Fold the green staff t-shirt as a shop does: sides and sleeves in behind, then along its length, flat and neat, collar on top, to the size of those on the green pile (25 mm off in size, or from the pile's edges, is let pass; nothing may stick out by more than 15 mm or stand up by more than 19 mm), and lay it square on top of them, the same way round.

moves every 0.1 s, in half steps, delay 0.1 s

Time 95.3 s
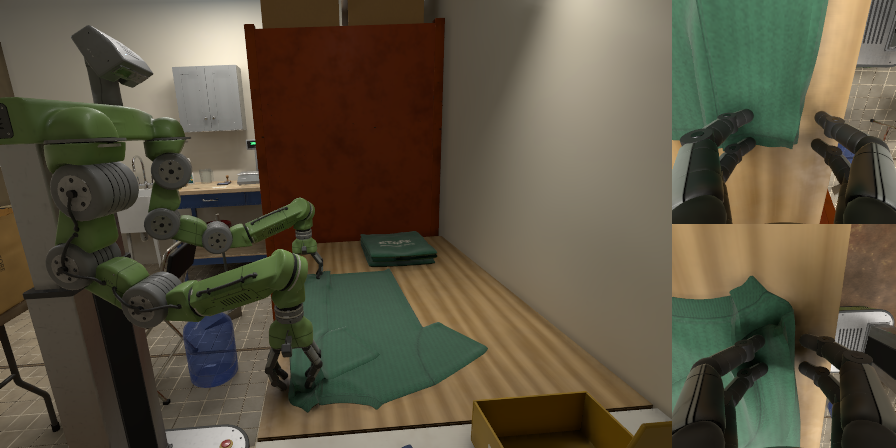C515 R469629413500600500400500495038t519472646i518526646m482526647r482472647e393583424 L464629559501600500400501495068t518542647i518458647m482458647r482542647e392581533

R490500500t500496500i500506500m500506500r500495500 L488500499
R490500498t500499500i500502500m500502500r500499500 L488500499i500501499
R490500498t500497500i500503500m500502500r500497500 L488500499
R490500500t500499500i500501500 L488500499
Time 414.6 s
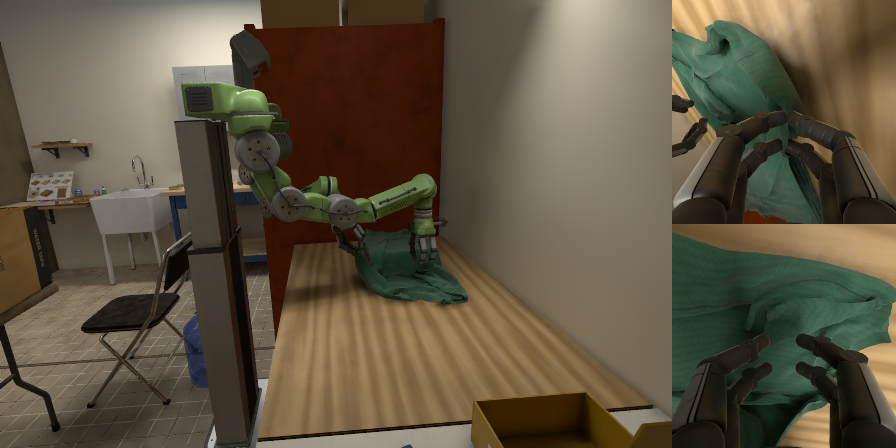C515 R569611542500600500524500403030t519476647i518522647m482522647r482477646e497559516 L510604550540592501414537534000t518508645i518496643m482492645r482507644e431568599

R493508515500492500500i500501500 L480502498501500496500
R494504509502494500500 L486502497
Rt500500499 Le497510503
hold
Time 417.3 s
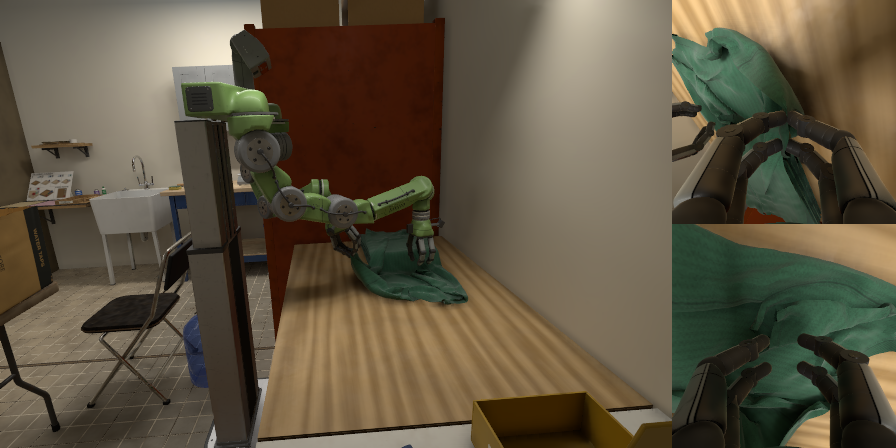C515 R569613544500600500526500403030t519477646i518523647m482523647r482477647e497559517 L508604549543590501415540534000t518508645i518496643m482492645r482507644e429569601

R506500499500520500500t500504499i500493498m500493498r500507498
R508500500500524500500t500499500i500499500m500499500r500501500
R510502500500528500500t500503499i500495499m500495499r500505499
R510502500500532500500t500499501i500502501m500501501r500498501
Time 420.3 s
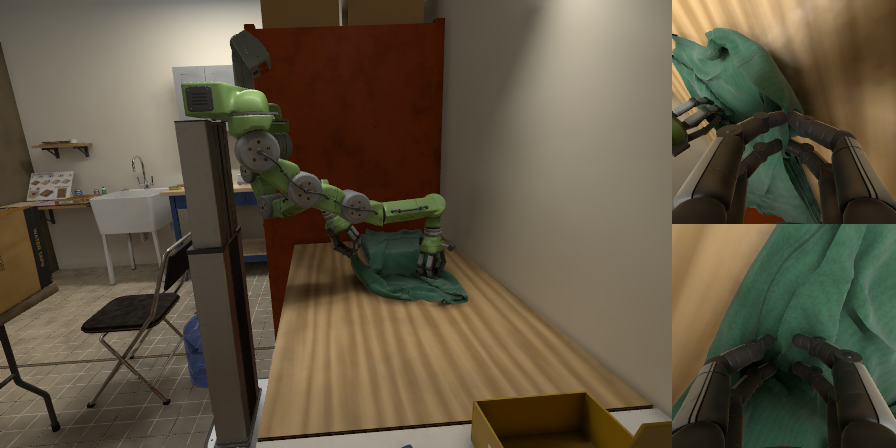C515 R579628544500600500423500436017t519483646i518517646m482517646r482483646e507556519 L508604549543590501415540534000t518508645i518496643m482492645r482507644e429569601

Rt500510496i500485494m500486494r500515494
Rt500506498i500491497m500491497r500509497
Rt500502500i500498500m500497500r500503500
hold
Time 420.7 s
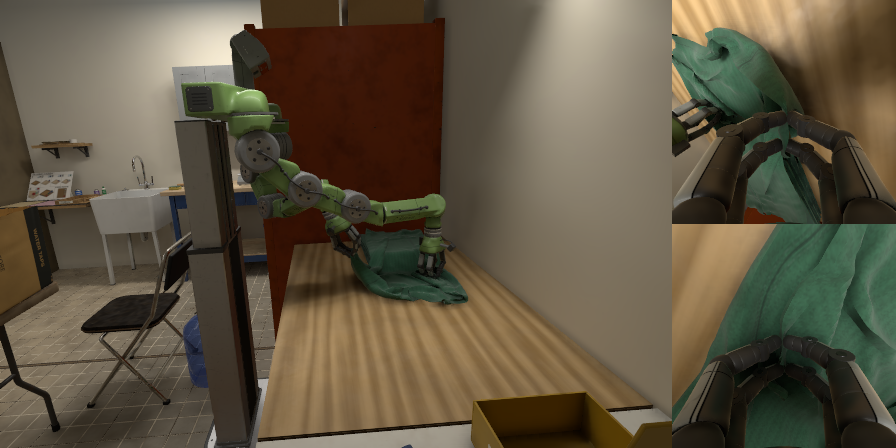C515 R579628544500600500423500436000t519490645i518507644m482508645r482492645e507556519 L508604549543590501415540534000t518508645i518496643m482492645r482507644e429569601

Rm500498500r500502500
Rt500504499i500495499m500494498r500506498
Rt500503499i500496499
R498500500t500507498i500491497m500490496r500510496
Rt500508497i500489496m500488495r500512495
Rt500513494i500483491m500482491r500518491
R497500497m500481491r500519491
Rt500520489i500474484m500473484r500527484
Rt500521489i500473483m500471483r500529483
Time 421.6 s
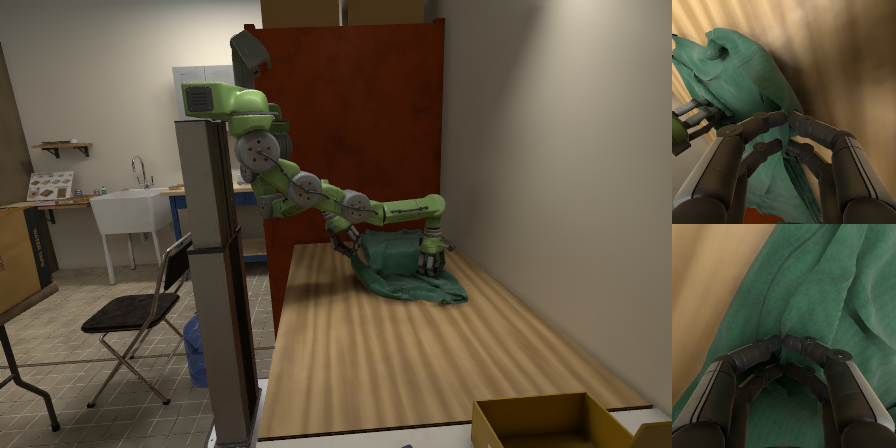C515 R579629544500600500423500436000t519491645i518506644m482508645r482493644e507556519 L508604549543590501415540534000t518508645i518496643m482492645r482507644e429569601

R498498500t500521488i500472483m500471482r500529482
Rm500470482
Rt500521488
Ri500472482
Rr500530482
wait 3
R496494499
R496488499
R495482497
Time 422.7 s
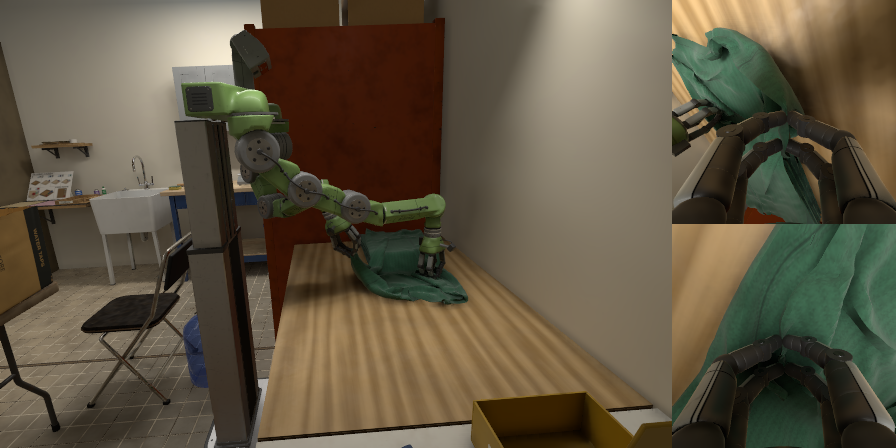C515 R579628544500600500423500436000t519492645i518506644m482508645r482493645e507556519 L508605549543590501415540534000t518508645i518496643m482492645r482507644e429569601

R493476496
R491474496
R492470498
R492472498
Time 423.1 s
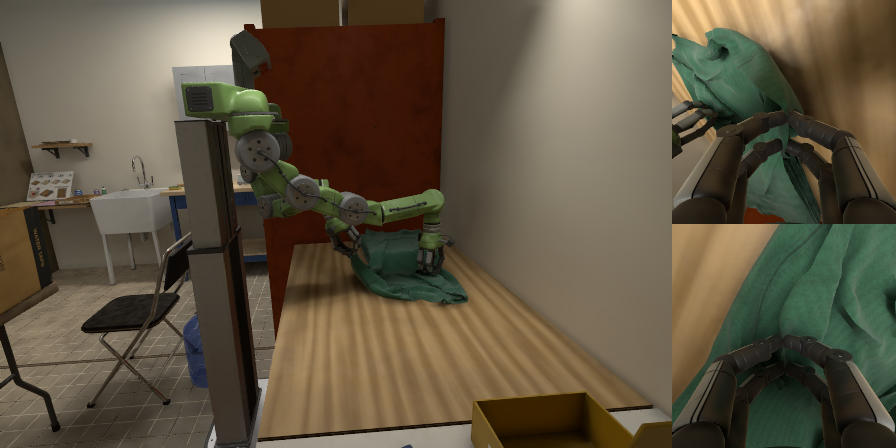C515 R578623544500600500423500436000t519492645i518506644m482508645r482493645e505558518 L508604549543590501415540534000t518508645i518496643m482492645r482507644e429569601

R493474496
R493480496
R497486497
R496492499
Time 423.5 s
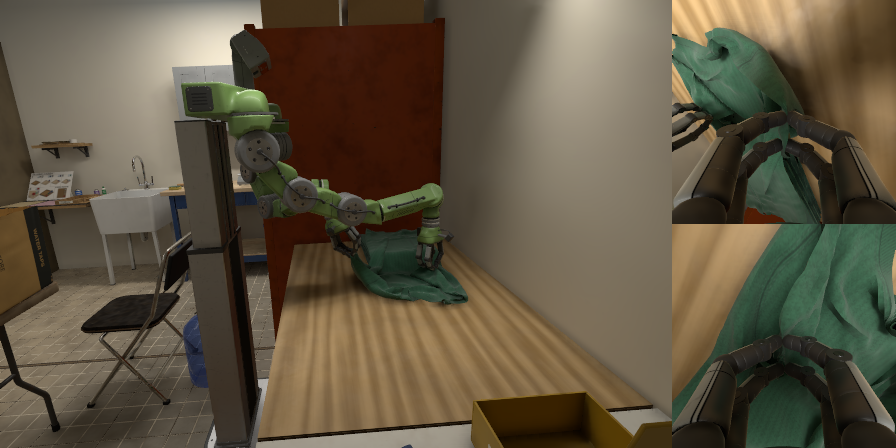C515 R577619543500600500423500436000t518492645i518506644m482507644r482493645e504558518 L508604549543590501415540534000t518508645i518496643m482492645r482507644e429569601

R498496500
Ri500471482
hold
Rr500530480
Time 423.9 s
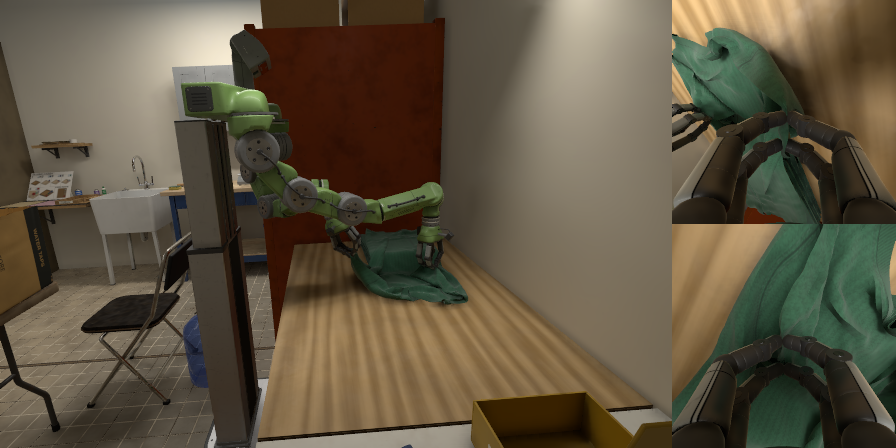C515 R577618544500600500423500436000t518492645i518506644m482503643r482496644e504558518 L508604549543590501415540534000t518508645i518496643m482492645r482507644e429569601

Rt500522488r500527482
hold
hold
hold
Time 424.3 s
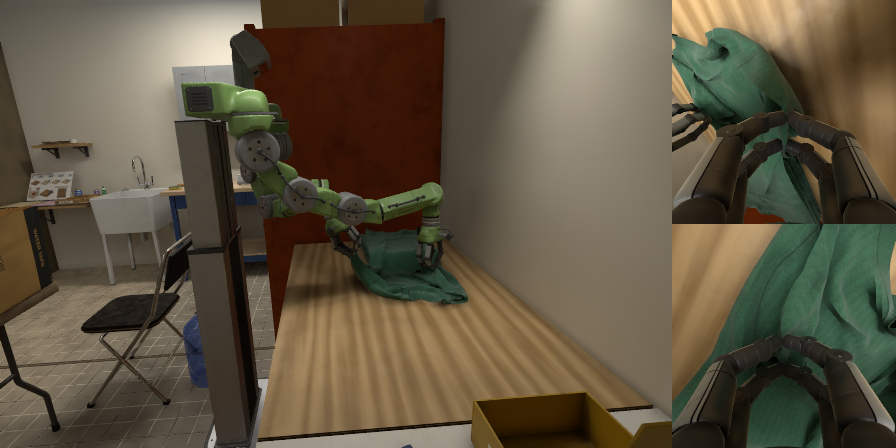C515 R577618544500600500423500436000t518492645i518506644m482504643r482494645e504558518 L508604549543590501415540534000t518508645i518496643m482492645r482507644e429569601

hold
hold
hold
hold
hold
hold
hold
hold
hold
hold
hold
hold
hold
hold
hold
hold
Rr500529481
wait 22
Re498486498
Re498478498
hold
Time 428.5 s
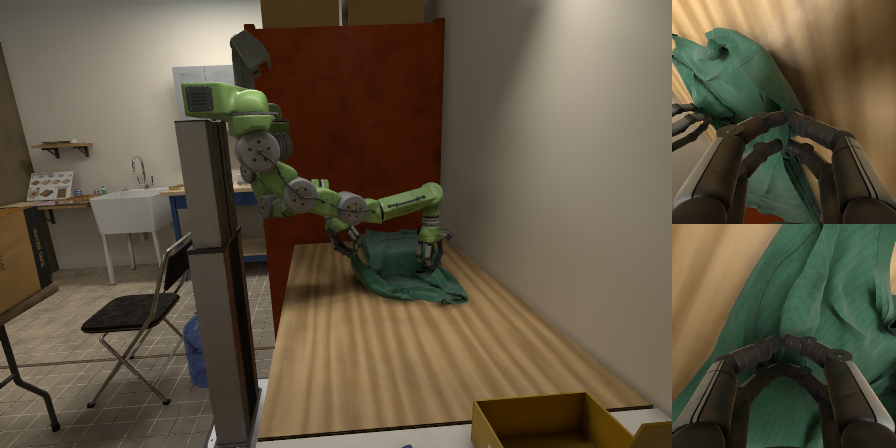C515 R577619544500600500423500436000t518492645i518506644m482504643r482494645e504556518 L508604549543590501415540534000t518508645i518496643m482492645r482507644e429569601

hold
R494498499
R492496498
R488492497
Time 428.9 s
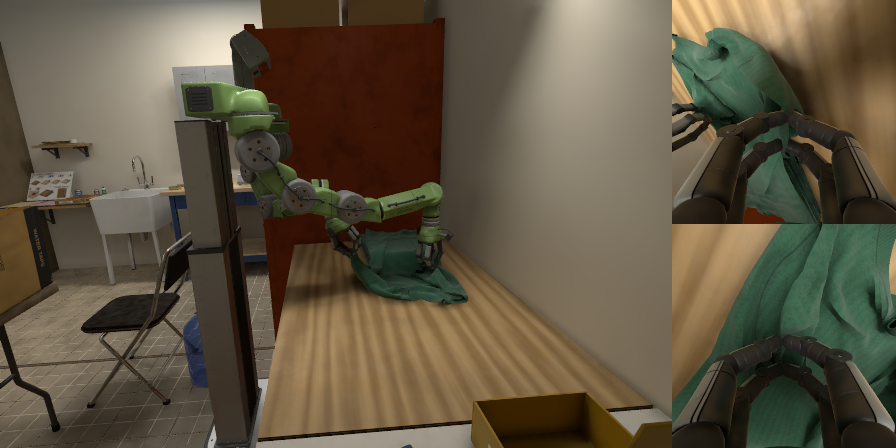C515 R576618543500600500423500436000t518492645i518506644m482504643r482494645e504556518 L508605549543591501415540534000t518508645i518496643m482492645r482507644e429569601

R484490497
R478488495
R475490495
R471490494
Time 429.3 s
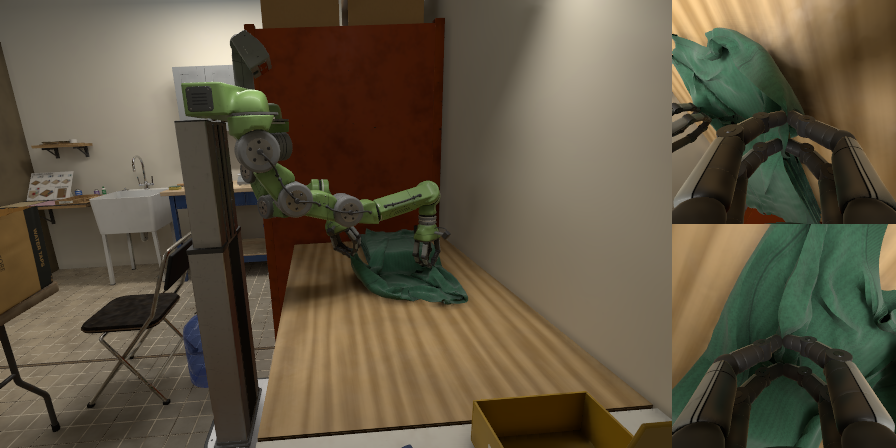C515 R573616543500600500423500436000t518492645i518506644m482504643r482494645e500559517 L508604549543591501415540534000t518508645i518496643m482492645r482507644e429569601

R469492493
R466492495
R466494495
R466498495
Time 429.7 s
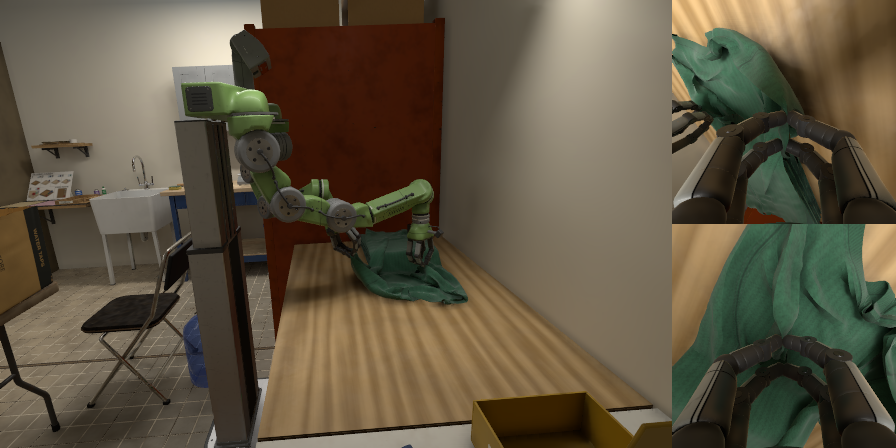C515 R566615542500600500423500436000t518492645i518506644m482504643r482494645e494563515 L508604549542591501415540534000t518508645i518496643m482492645r482507644e429569601

R466504495
R466506495
R466510495
R466512497
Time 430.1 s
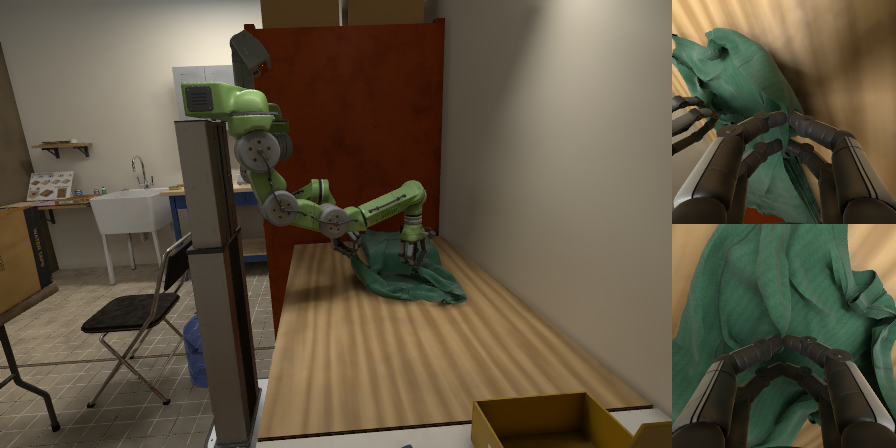C515 R559616541500600500423500436000t518492645i518506644m482504643r482494645e488567513 L508604549542591501415540534000t518508645i518496643m482492645r482507644e429569601

R468514497
R468516497
R468516497
R470516498
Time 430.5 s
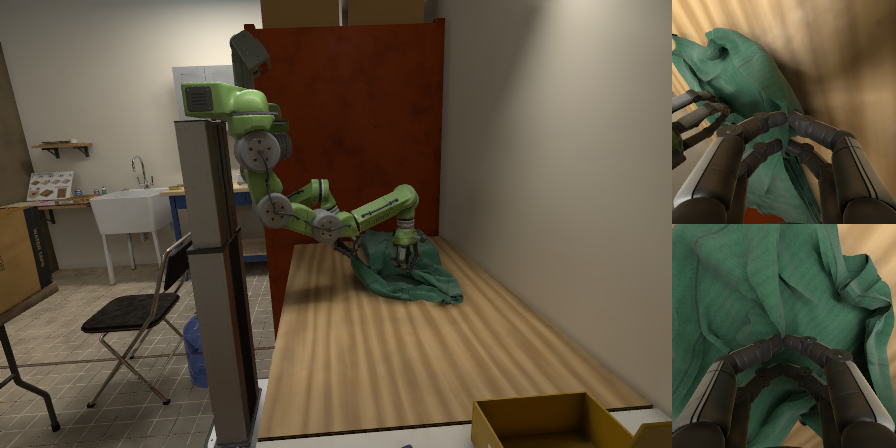C515 R553620541500600500423500436000t518492645i518506644m482504643r482494645e482570512 L508604549543591501415540534000t518508645i518496643m482492645r482507644e429569601

R470516498
R472518498
R474518498
R478518497
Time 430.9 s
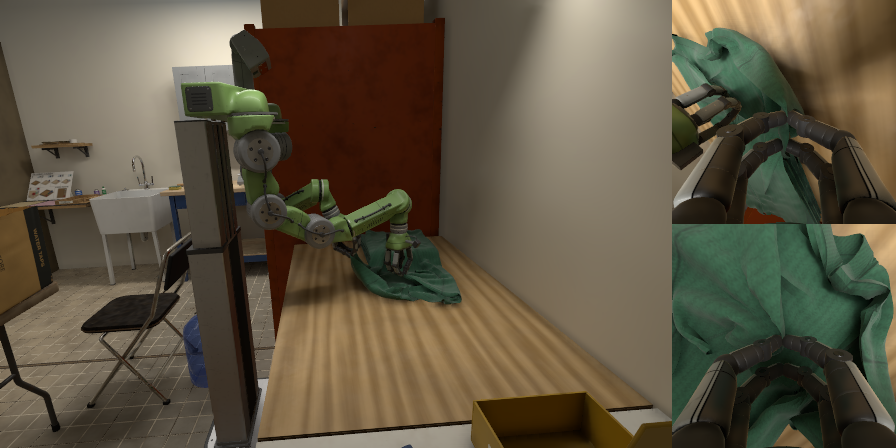C515 R547624540500600500423500436000t518492645i518506644m482504643r482494645e477574511 L508604549543591501415540534000t518508645i518496643m482492645r482507644e429569601

R480516498
R484512499
R488510499
R492506500
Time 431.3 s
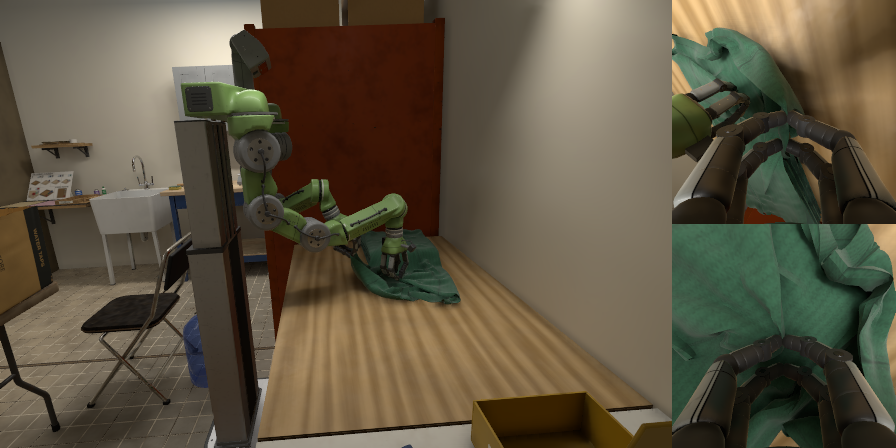C515 R544626540500600500423500436000t518492645i518506644m482504643r482494645e475576510 L508604549543590501415540534000t518508645i518496643m482492645r482507644e429569601

Re491462496
R496500499
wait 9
R498500500
R498502502
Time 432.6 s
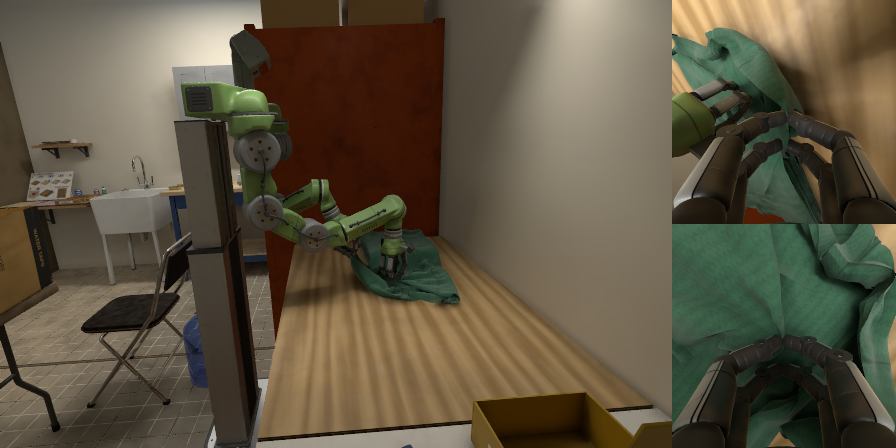C515 R544627540500600500423500436000t518492645i518506644m482504643r482494645e474576509 L508604549543590501415540534000t518508645i518496643m482492645r482507644e429569601

R495502503
R493504505
R493504505
R493506505
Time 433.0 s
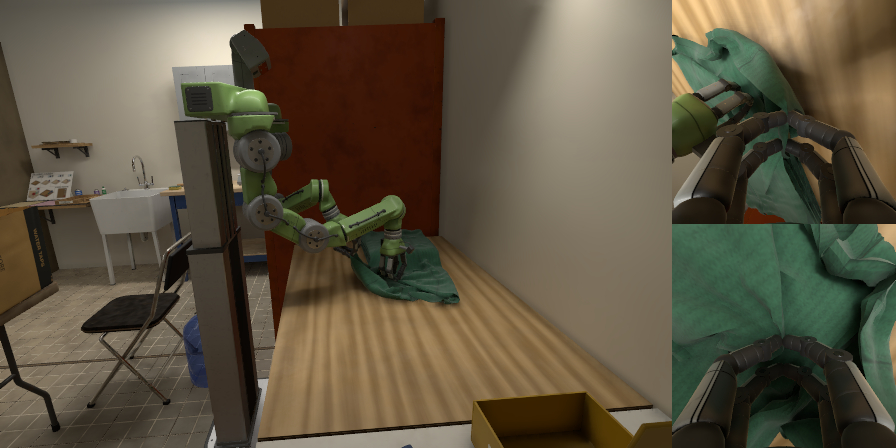C515 R543628541500600500423500436000t518492645i518506644m482504643r482494645e474576510 L508605549543590501415540535000t518509645i518496643m482492645r482507644e428569601

R493506505
R493506503t500521488m500475484r500528482
R496504501t500516492i500478489m500481490r500522488
Rt500504498i500494498m500497499r500505497
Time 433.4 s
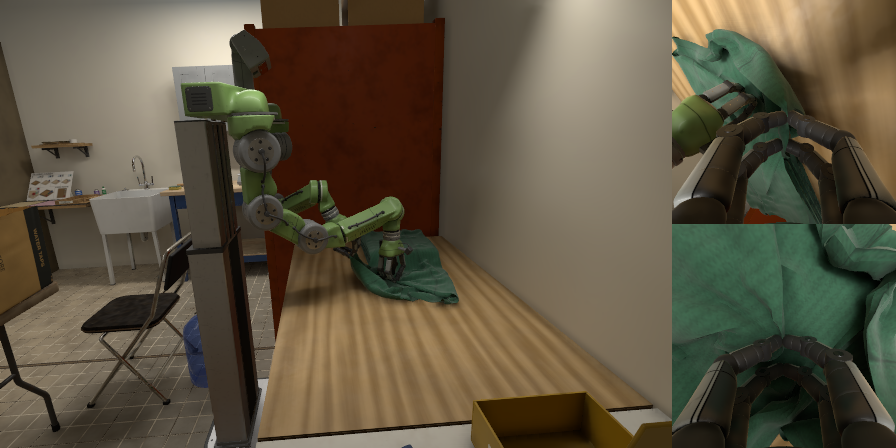C515 R542629542500600500423500436000t518492645i518506644m482504643r482494645e473577510 L508605549544590500416541536000t518509645i518496643m482492645r482507644e428569602

R498502502t500494501i500507502m500510503r500493501
Rt500493501i500509502m500511503r500492501
R498500500t500493501i500510502
Rt500495501i500506501r500495501
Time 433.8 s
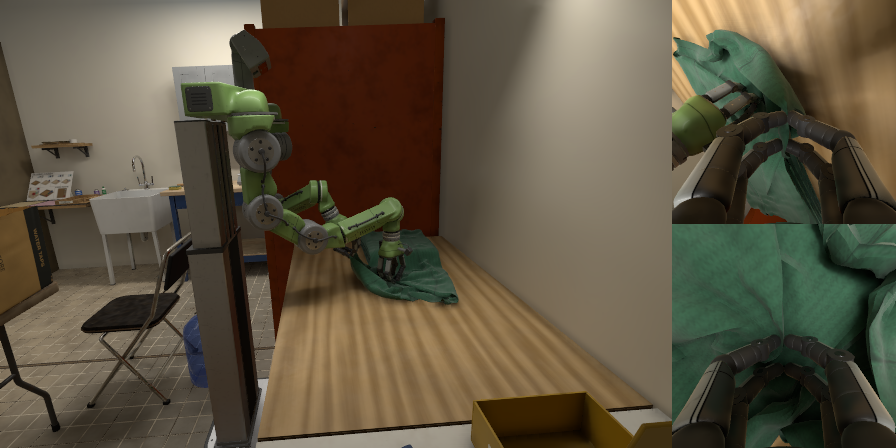C515 R542630542500600500423500436009t518487646i518512646m482512646r482488646e473577510 L508605549544590500417541536000t518509645i518496643m482492645r482507644e428569602

Ri500502501
Rt500495501i500502500m500503500r500496501
Ri500502500m500503500
Rt500495500i500503500m500504500r500496500
Rt500494500i500504500m500504500r500496500
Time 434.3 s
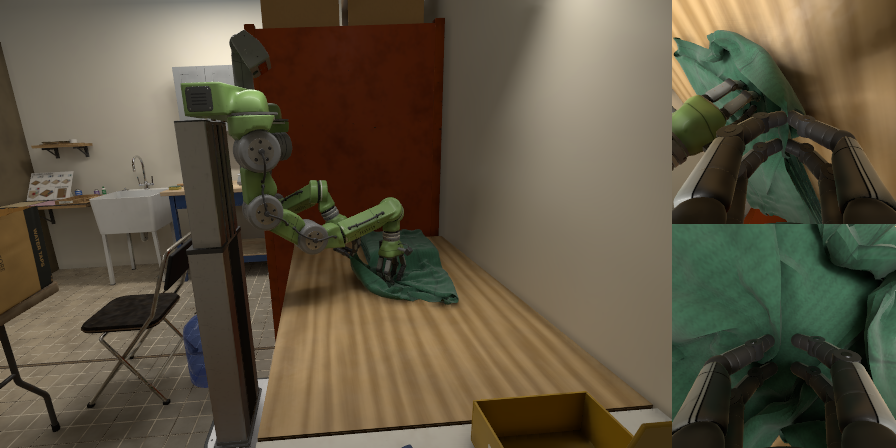C515 R542629542500600500423500436019t518481647i518517647m482516647r482483647e473577510 L508605549544590500416541536000t518509645i518496643m482492645r482507644e428569602

R496500499
hold
Rt500496500i500503500m500504500r500497500
R498500500i500503500
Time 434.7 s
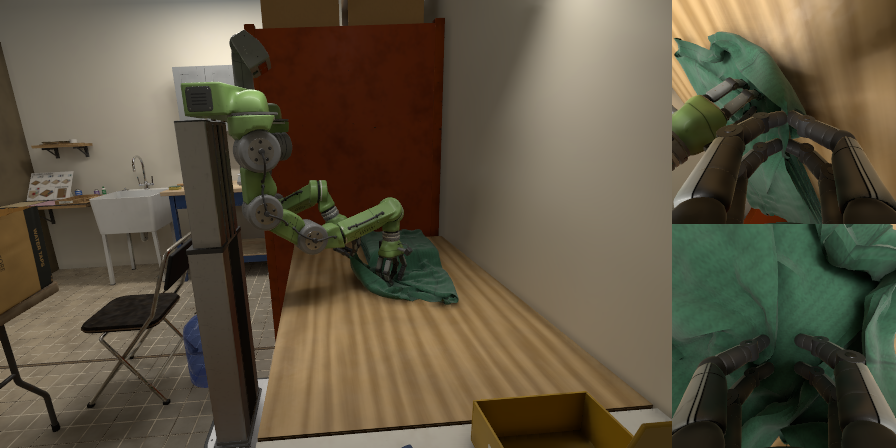C515 R542629542500600500423500436027t518477647i518520647m482520647r482480647e473577510 L508605549544590500417541536000t518509645i518496643m482492645r482507644e428569602

Rt500495500i500504500m500504500r500496500
Rt500495500i500504500m500504500r500496500
R498500498t500495500i500504500m500504500r500496500
Rt500494500i500504500m500505500r500495500e493454496
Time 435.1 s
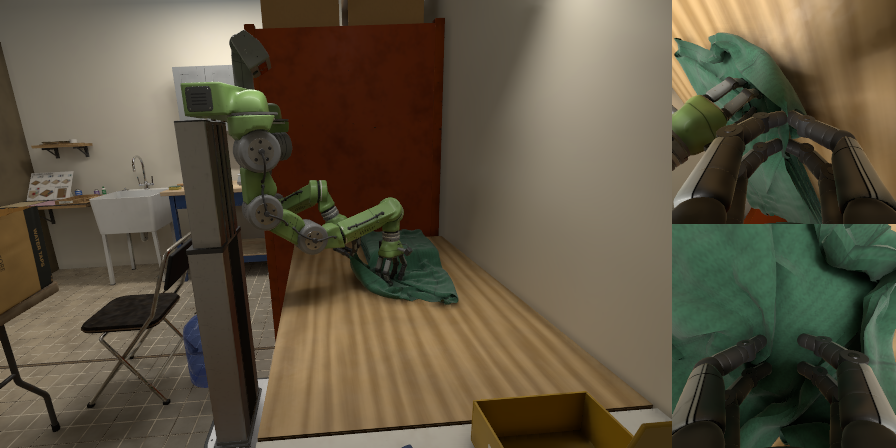C515 R542630542500600500423500436037t518472646i518525647m482525647r482475647e473577510 L508605549544590500417541536000t518509645i518496643m482492645r482507644e428569602

Ri500504500
R498492498
R499482496500498500500m500502500r500498500
R501468494500496500500t500500501
